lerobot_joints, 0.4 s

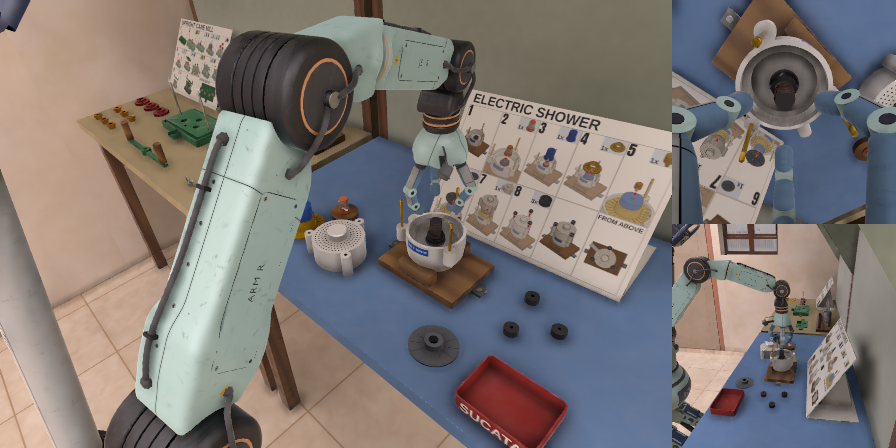R joints -2 22 78 0 70 -92, 531 19 170, 0 1 -100, -7 100 1, 58, tips 0 -37 146, 32 18 146, -32 19 147. Torso joints 184. Camera -94 -310 658, 58 55 -60, 62 -77 -11
{"j1.pos": -1.8, "j2.pos": 21.8, "j3.pos": 77.7, "j4.pos": 0.3, "j5.pos": 70.0, "j6.pos": -92.2, "grip.pos": 41, "thumb_x.pos": 0.0, "thumb_y.pos": -37.2, "thumb_z.pos": 146.4, "index_x.pos": 32.2, "index_y.pos": 18.4, "index_z.pos": 146.5, "middle_x.pos": -32.1, "middle_y.pos": 18.6, "middle_z.pos": 146.9, "t1.pos": 184.5}

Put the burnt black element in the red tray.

{"j1.pos": -1.9, "j2.pos": 24.1, "j3.pos": 82.2, "j4.pos": 0.1, "j5.pos": 63.1, "j6.pos": -92.0, "grip.pos": 41, "thumb_x.pos": 0.0, "thumb_y.pos": -37.0, "thumb_z.pos": 146.3, "index_x.pos": 32.8, "index_y.pos": 19.0, "index_z.pos": 146.5, "middle_x.pos": -32.3, "middle_y.pos": 18.4, "middle_z.pos": 146.8, "t1.pos": 184.5}
